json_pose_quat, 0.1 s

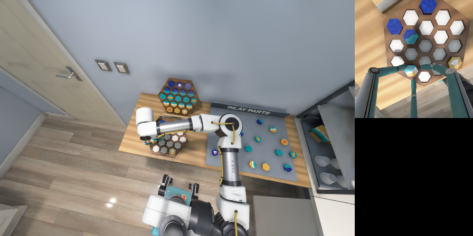R 372 234 52, -1 0 -100, -82 -57 1, 47, tips 0 -30 199, 26 15 200, -26 15 200. Base. Camera 133 17 877, 46 12 -88, 26 -97 0
{"arm": {"position": [0.372, 0.234, 0.052], "rotation": [0.003, 0.885, -0.465, -0.003], "gripper": 0.047, "thumb": [0.000, -0.030, 0.199], "index": [0.026, 0.015, 0.200], "middle": [-0.026, 0.015, 0.200]}, "base": [0.000, 0.000, 0.000]}

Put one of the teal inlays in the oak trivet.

{"arm": {"position": [0.382, 0.177, 0.079], "rotation": [0.006, 0.862, -0.507, 0.000], "gripper": 0.051, "thumb": [0.000, -0.032, 0.199], "index": [0.028, 0.016, 0.200], "middle": [-0.028, 0.016, 0.200]}}
